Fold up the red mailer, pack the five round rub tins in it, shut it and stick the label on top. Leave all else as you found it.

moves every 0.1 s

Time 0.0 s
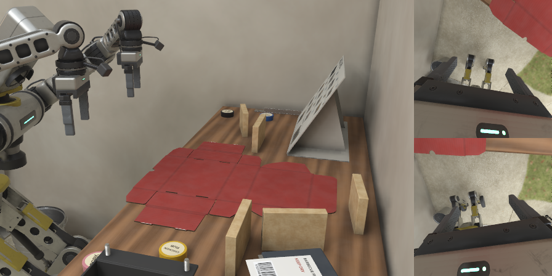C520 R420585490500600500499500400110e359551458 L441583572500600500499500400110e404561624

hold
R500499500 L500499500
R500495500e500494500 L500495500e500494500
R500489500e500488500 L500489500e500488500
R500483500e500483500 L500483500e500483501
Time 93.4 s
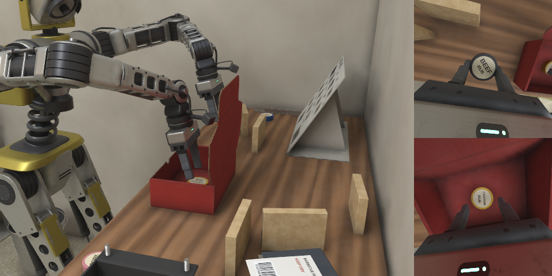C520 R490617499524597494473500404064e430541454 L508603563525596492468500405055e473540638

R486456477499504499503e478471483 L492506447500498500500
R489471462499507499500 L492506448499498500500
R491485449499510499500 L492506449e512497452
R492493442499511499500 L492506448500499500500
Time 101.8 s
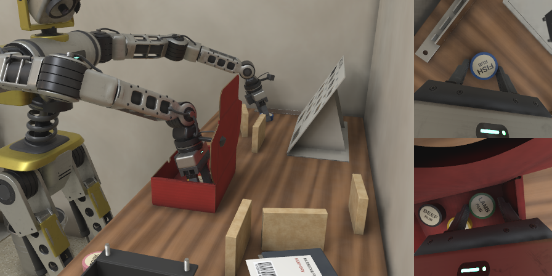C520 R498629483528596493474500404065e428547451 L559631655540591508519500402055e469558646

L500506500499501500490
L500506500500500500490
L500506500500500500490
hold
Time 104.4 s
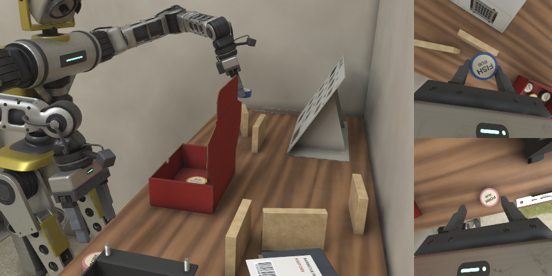C520 R446613417523597492467500405078e361548424 L526587574536593500497501400055e471533638

R492504494500501500503 L470516456500505501500e511497475
L470519457500505502500e511500475
L470519457499505502500e511500471
R500500500 L469518456499506501500
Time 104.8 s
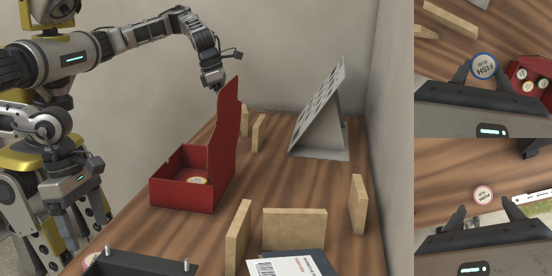C520 R443614416523597492467500406081e360549425 L513594555534594497490501401055e476532626

L469518456500506501500
L470517456500505502500
L470517457500505502500
L469518457500505501500e505505458
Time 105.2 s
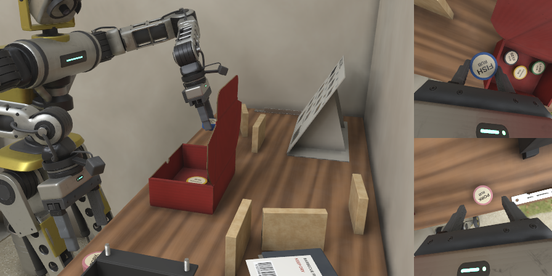C520 R443615415523597492467500406081e359549425 L500602536532595495482501402055e480534610

L470519457500505501500e502505457
L473524460500505501500e500509458
L476531466499504501500
L486541479
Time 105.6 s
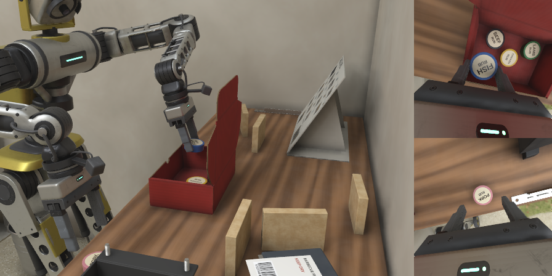C520 R443615415523597492467500406081e359549425 L488612519530595493476501403055e481539592

L495548492500501500500
L500546499500501500500
L501537501500501500510e500518494
L500521501e500509498
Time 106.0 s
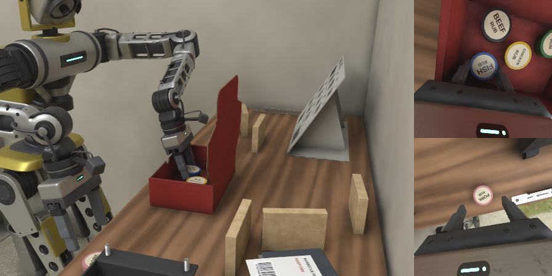C520 R443615416523597492467500406081e359549425 L487630517530595492474500403057e481549587

L499509501500500500500
hold
hold
hold
hold
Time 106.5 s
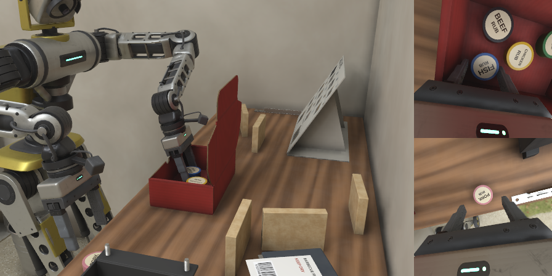C520 R443614416523597492467500406081e360549425 L487630518531595492474500403064e481549587

hold
R502500499
R502501498
hold
R501501499
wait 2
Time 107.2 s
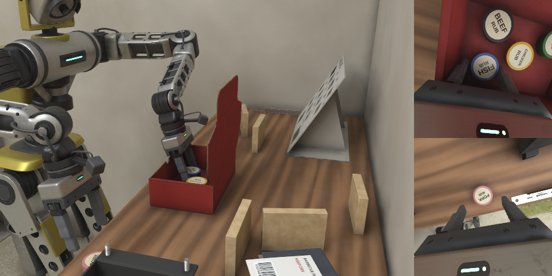C520 R444614415523597492467500406081e360549425 L487630518531595492474500403064e481549587

R505519498500500501497
R509536497500500501493
R509540497
R507531497
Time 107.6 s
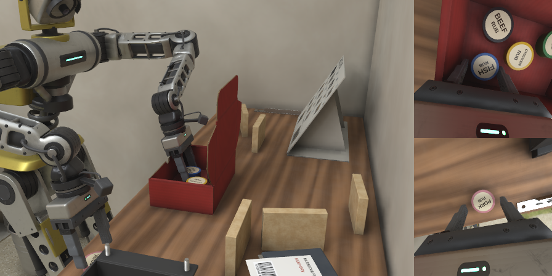C520 R446626415522597492467500406074e366549424 L487630518531595492474500403064e481549587

R504518498
hold
hold
R500500499500500500460
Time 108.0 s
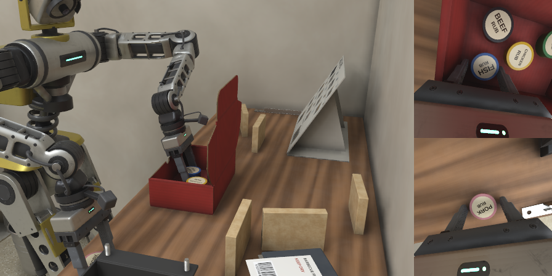C520 R447630414523597492467500406074e368550424 L487630518531595492474500403064e481549587

R500501499500500500460
R501501500501500500460
R501501500501500500490
R501501499500500500490
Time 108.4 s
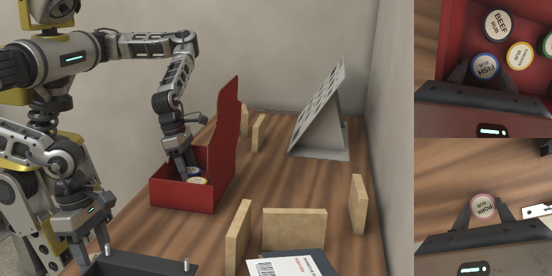C520 R447630414523597492467500406055e368550424 L487630518531595492474500403064e481549587

R500501499500500500490
hold
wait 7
R501502500
hold
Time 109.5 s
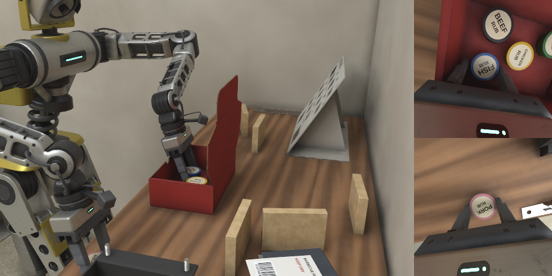C520 R447630414523597492466500406055e368550424 L487630518531595492474500403064e481549587

hold
R502480504 L498485498
R504460512 L498463498
R508458527500499500500 L502446504e499469513
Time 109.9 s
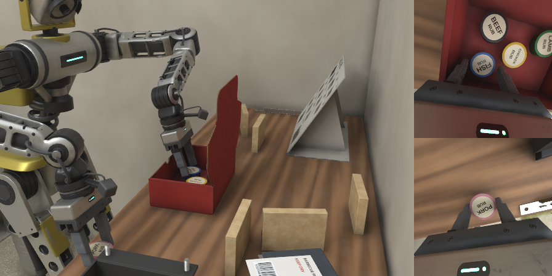C520 R448622416523597492467500406055e366549424 L487623517530595492474500403065e481545588

R512470542 L504449514e499469521
R516478548500499500500 L512464529500501501500e501479536
R516480550500499500500 L518481542500502502500e501488547
R515481551 L520490550501502501500
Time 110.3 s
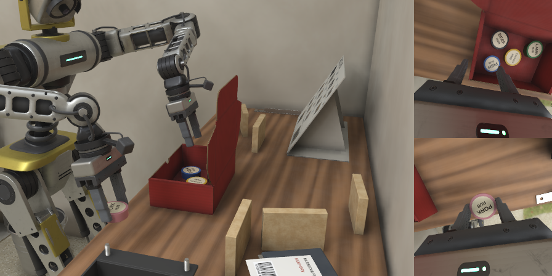C520 R453611436523597492468500405055e372545424 L491607528529595492473500404065e481536602

R515481551500499500500 L521493552501502501500
R515482550 L521495552501502501500
R517483550501499500500 L521496552501502501500
R522491549501498500500 L521496551e485502547
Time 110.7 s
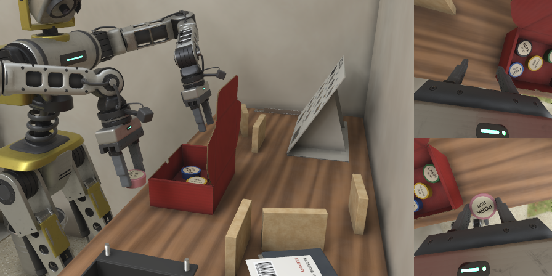C520 R460603457523597492469500405055e385539426 L500605550527596492470500405065e478536625

R526500548 L521495551500502501500e481502546
R529507547500498500500 L521494551500502501500e479504543
R530510546500498500500 L519495549501502501500
R529515543500498499500 L512497530
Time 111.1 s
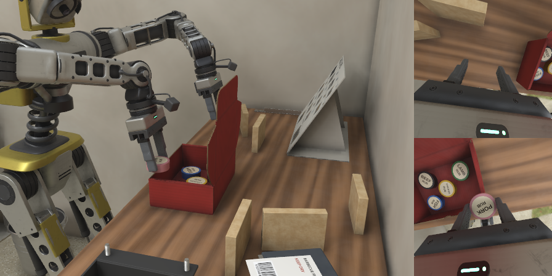C520 R472605478523597493472499404055e407536435 L509602572526596491467500406065e469538644

R526523537501498499500e540506525 L504500510
R516538522e528515517
R506548507e516522508 L500500499
R500547500e509522504
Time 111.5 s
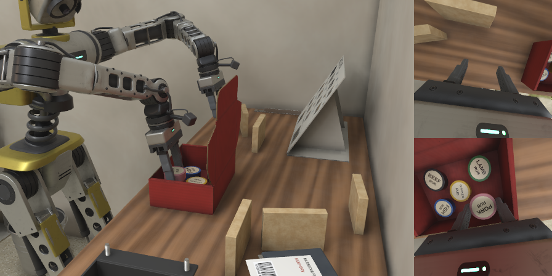C520 R479619488523597494473500404055e420542442 L510602575526596491467500406065e468538645

R500537499500500500510e506518503
R500521499 L500500500
hold
R499501499
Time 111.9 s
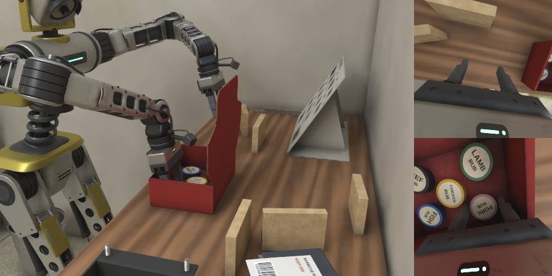C520 R479630488523597494473500404065e421547443 L510602575526596491467500406065e468539645

hold
hold
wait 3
R500499500
hold
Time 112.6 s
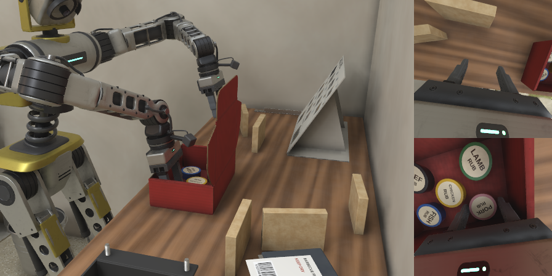C520 R479630488523597494473500404065e421547443 L510602575526596491467500406065e468539645

hold
hold
R500476502
R500453503
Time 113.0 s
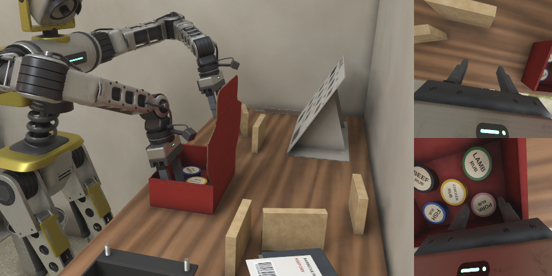C520 R479623488523597494473500404065e421545443 L510602575526596491467500406065e468539645

R501442504e492469499
R501447503
R501466502
hold
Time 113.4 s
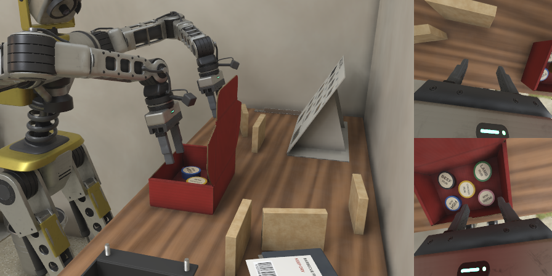C520 R479605489523597494473500404065e418535443 L510602575526596491467500406065e468539645

R500499500
hold
B501500499
B506500490
B513500477
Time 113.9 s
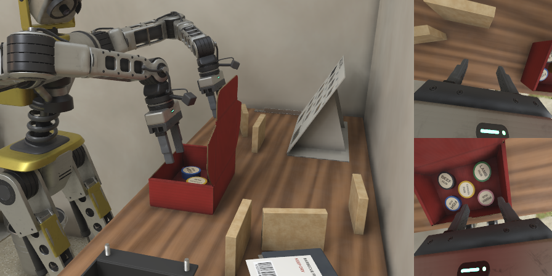C520 R479605488523597493472500404065e417535442 L510602573526596491466500406065e470539644

B517500471
R501501498500500500500 B514500478
R500500500
hold
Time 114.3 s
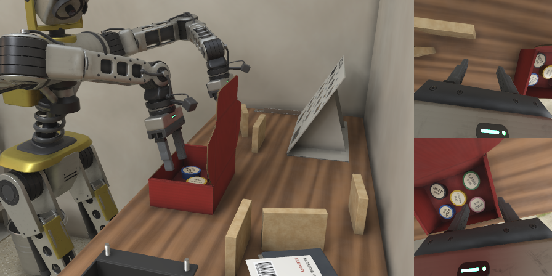C520 R481605480523597492466500406065e415535438 L517602563525596490460501408065e480539636

hold
hold
hold
hold
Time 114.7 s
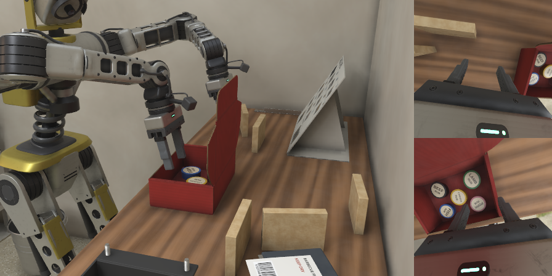C520 R480605480523597492467500406065e415535438 L516602563525596490460500408065e480539637

hold
R506482489500487500497 L503485489500511500497
R511464478500474501494 L506470479501523501494
R513456472500469501500 L507463474501528501500
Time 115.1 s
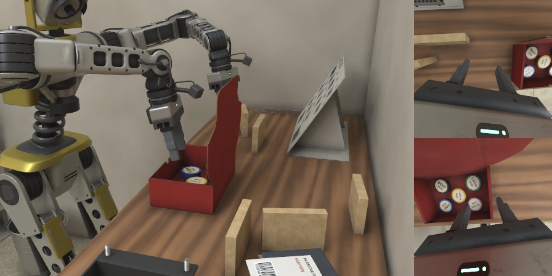C520 R483595475523597498490500401059e412533436 L518594558522597485442501419059e481537634

R512458473500468501497 L507465474501528501497
R512458474500468501500 L507465475501527501500
R512458474500468501497e499492502 L507465475501527501497
R513458473500468501500 L506469477501528501500
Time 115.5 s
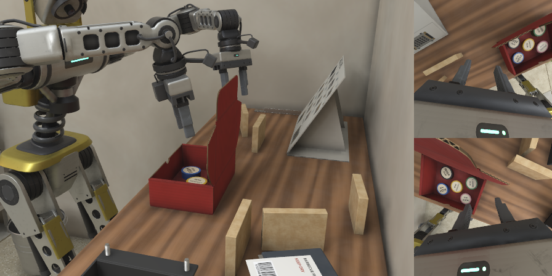C520 R488577463520598509536501407053e409531435 L521579547513597480414500448053e484532625

R513461475500468500497 L505475479501528501497e506491475
R513473480500468500500 L504484482501528501500e505494477
R513485484499468501497 L502491484501528501497
R514500490499468501500 L501498486501527501500
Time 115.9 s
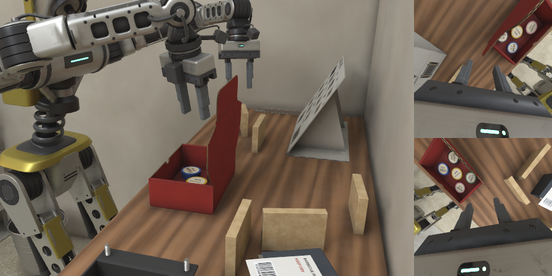C520 R494567455513598517574502433047e415530440 L522573539502598478401499487047e486530615

R515510495499468500500 L501500487501527501500
R515516496500468500500 L501501487501528501500
R513515496500471500500 L500501489501526501500
R508510498499482500500 L500501493500516500500
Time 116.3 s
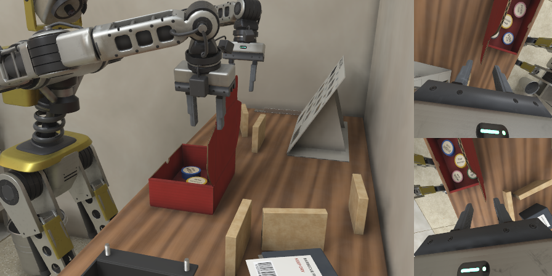C520 R500573453504598521596503471047e426534448 L522573534492598481403497525047e489532606

R503503500499493500497 L500500498500506500497
hold
hold
hold
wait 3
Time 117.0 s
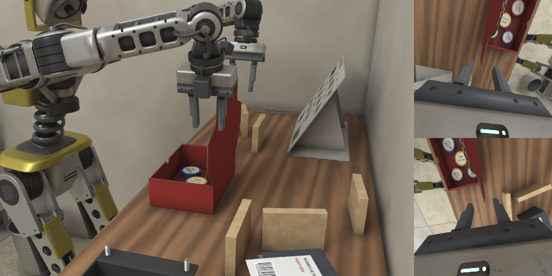C520 R500573454503598521596502473044e428535449 L522573534492598481404497527044e489532605

R501519504500500500495e497506495 L498519495500500500495e501504500
R502538509500500500492e495515491 L497538490500500499492
R502540509e496517492 L497540490
R502528507e499512496 L498529493
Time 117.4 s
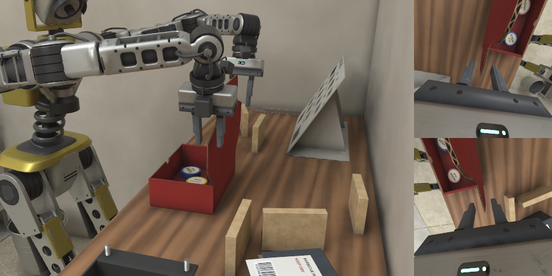C520 R500585456503598521596503473036e427539447 L522585531493598481404498527036e490536604

R501514504 L498514497
R500505501 L499505499
hold
R500500500500500499464 L500500500500500500464
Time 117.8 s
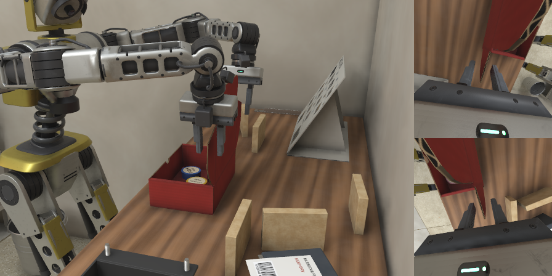C520 R501588457503598521596502473036e427541446 L521589530493598481404498527036e490538604

hold
R500500500500500500500
hold
hold
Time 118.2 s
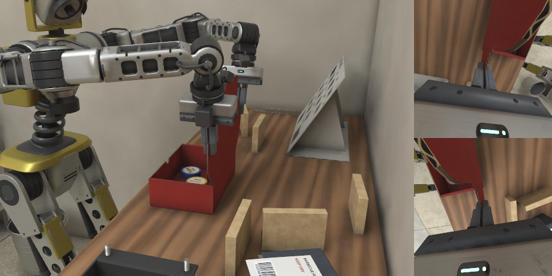C520 R501589457504598521596502473002e426541446 L521589530493598481404498527003e490538604

hold
R497500501500508500500 L497500500500492500500
R494501502500516500500 L494501501500484500500
R493501503500520500500 L493501501500481500500
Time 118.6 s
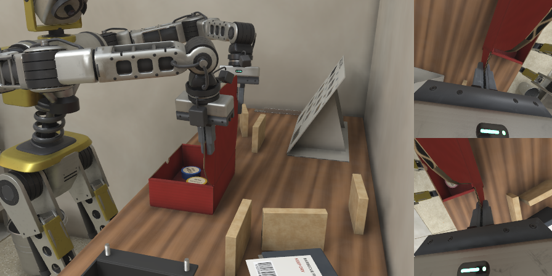C520 R499588458508598519591501459002e424541444 L520589531497598480401499512002e490537606

R494501503500520501500 L493501500500481501500
R495501503500520501500 L494501500500480501500
R495501504500520501500e491494494 L493501499500480501500e498493504
R495501504500520501500 L493501499500480501500
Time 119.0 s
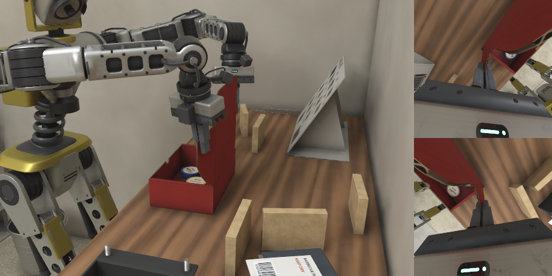C520 R497588459513598516575501434002e419539440 L517588531502598480401499483002e489535609

R495501505500520501500 L493501498500481501500
R496501505500520501500 L493501498500481501500
R496501505500520501500 L494501497501480501500
R497501505500520501500 L494501496501480501500
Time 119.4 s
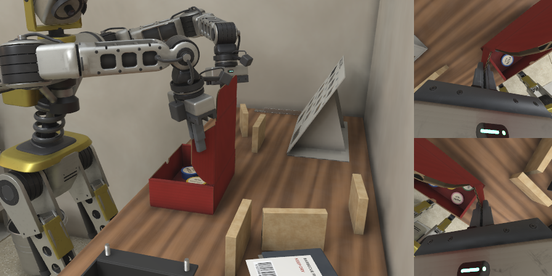C520 R495588462516598512553501415002e416538438 L514588530508598482410499456002e488533609

R497501506500520501500 L494501496501481500500
R497501506500520501500 L494501496501481500500e498491495
R498501506500520501500 L494501495500481501500
R498501506500519501500e501492503 L495501495500480501500
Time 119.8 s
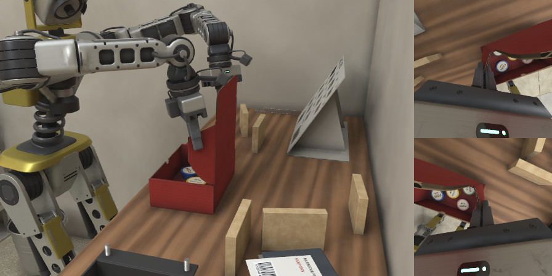C520 R494588464519598506527501404002e415536437 L512588528513598485427499432002e488530607

R499501506500519501500 L495501494501480500500
R499501506500520501500 L496501494501481500500
R500501506500520501500 L496501494501481501500
R500501507500520501500 L496501494500481500500
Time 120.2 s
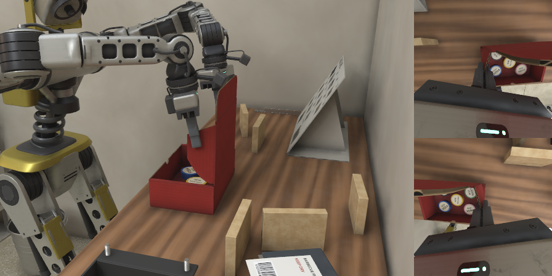C520 R493588467520598500499501400002e416533439 L510588526516598490450500414002e487528603

R501501506500520501500 L496501493500481500500
R501501506500520501500 L497501493501481500500e498493485
R502501506500520501500 L498501493501480501500e498494484
R502501506500520501500 L499501493500480500500e498495485
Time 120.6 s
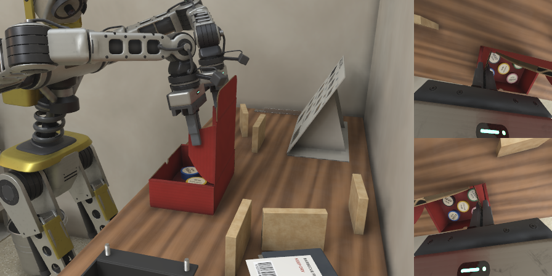C520 R494588470519598494470500405002e418531442 L509588523519598496477500403002e487526597

R501502506500518500500 L498502493500482499500e498497487
R495505504498511493500 L494505497498489493500e497493497
R489509503496504487500 L489509502496497486500
R486511503495500484500e477495485 L486511504496501483500
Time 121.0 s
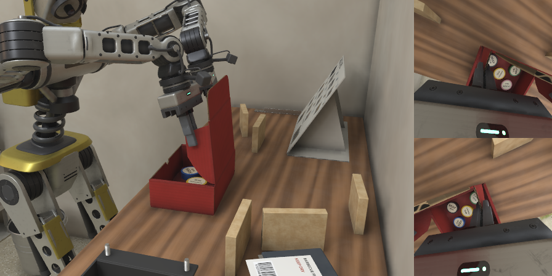C520 R491590472532594487457502410002e416529440 L505590523533594494489498401002e485522596

R486512503495498484500 L486512505496502483500
R486513502495498484500 L487513505496502483500
R487513502495498484500 L488514504496502484500
R488514502495499485500 L489515504496501484500
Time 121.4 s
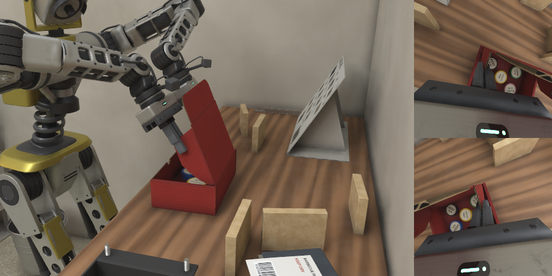C520 R485595473556581482461506408002e407530434 L500595524557581487485495401003e484520596

R488514503495499485500 L489515504496501484500e499501483
R489515502495499485500 L490516505496501484500e500505479
R490515502494499485500 L491516504497501484500
R492516502494499485500 L492517504497501484500e505521474
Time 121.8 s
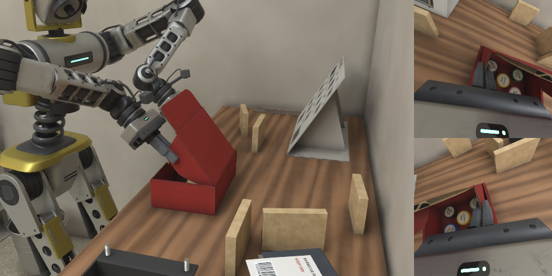C520 R481601474575562477465507407002e404538431 L496600526576562481482493402003e484521587

R493515502495499486500 L493516503497501485500e507529477
R496509502497500492500 L495511502498501491500
R498503501499500498500 L497505501499500498500
hold
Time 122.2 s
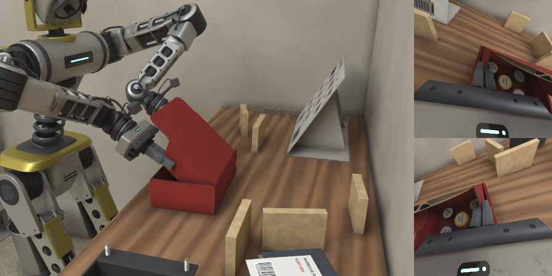C520 R479604475582552475466508406002e405545430 L494603526583552479480492402002e486529580

hold
R501500500501500501522
hold
hold
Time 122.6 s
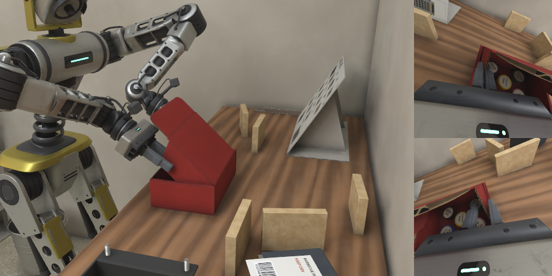C520 R479604475581553475466508406024e405545430 L494604526583552479480492402002e486529580

hold
R498498500499500501500
R485486499497496507500e485481496
R473475495496492513494e466468492
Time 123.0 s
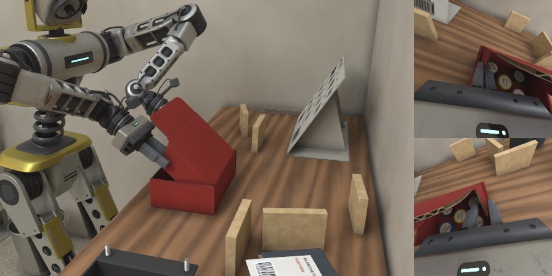C520 R475600474578558477470503405023e403542429 L494604526583552479480492402002e486529580

R476477480495490517500e450474488
R487486465494489520494e448486489
R500492458493488521500e463491494
R511494467493485520496e487494499
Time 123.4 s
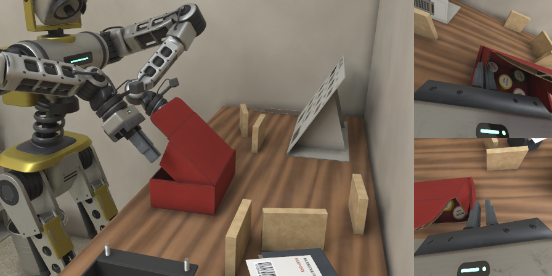C520 R471594461563576483488488401006e384534425 L494604526583552479480493402003e485529580

R521496480492482518500e511491504
R527499490492481517500
R530500495492480517500
R530500497492479517494
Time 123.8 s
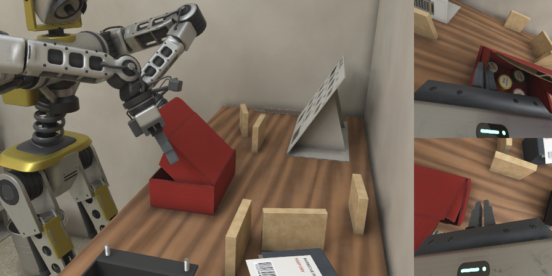C520 R483593456546588489520478404000e393529429 L494604526583552479480492402003e486529580

R531502502492478515500
R531507510493478513500
R532512521493477511500
R533516529494475510500
